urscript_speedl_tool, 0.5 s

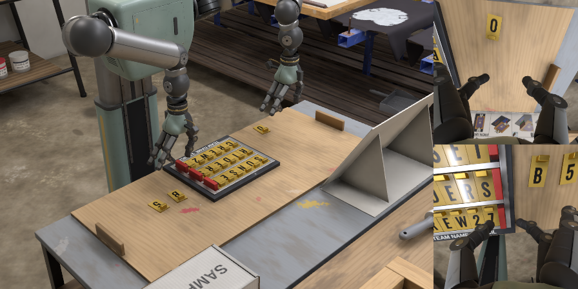R -139 905 1462, -2 100 -6, -75 -5 -66, 38, tips 0 -30 145, 23 95 135, 0 26 147, -23 94 137. L 211 856 1694, 0 100 1, 74 -1 67, 59, tips 0 40 144, 23 -101 131, 0 -37 146, -23 -102 129. Base. Camera 987, -2 51 86, 100 3 0

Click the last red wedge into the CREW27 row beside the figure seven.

speedl(in_tool([0.073, 0.189, -0.050, 0.03, -0.05, 0.51]), a=5) # right
rq_move(136) # right
set_thumb([0.000, -0.010, 0.000]) # right
set_index([0.000, 0.006, -0.006]) # right
set_middle([0.000, 0.011, 0.001]) # right
set_ring([0.000, 0.007, -0.006]) # right
speedl(in_tool([0.000, -0.001, 0.000, 0.00, 0.00, 0.00]), a=5) # left
rq_move(134) # left
set_thumb([0.000, 0.000, 0.000]) # left
set_index([0.000, 0.000, 0.000]) # left
set_middle([0.000, 0.000, 0.000]) # left
set_ring([0.000, 0.000, 0.000]) # left
set_base([0.000, 0.000, 0.000])
